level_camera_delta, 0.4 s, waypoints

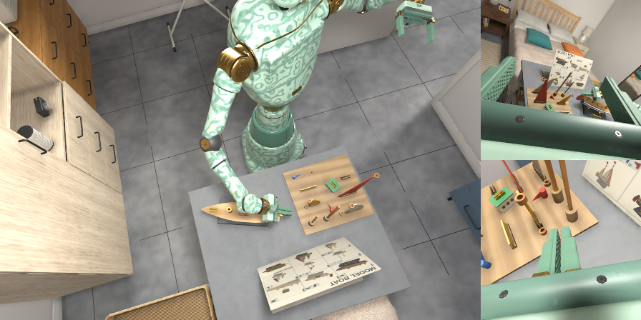R 120 1280 261, 84 54 -7, -8 0 -100, 3. L 564 844 793, -8 12 -99, -96 -27 5, 110. Base. Camera 1414, -7 93 37, 100 7 0

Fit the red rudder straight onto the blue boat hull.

R500508502500500500497 L500501498500500500500 B500500500
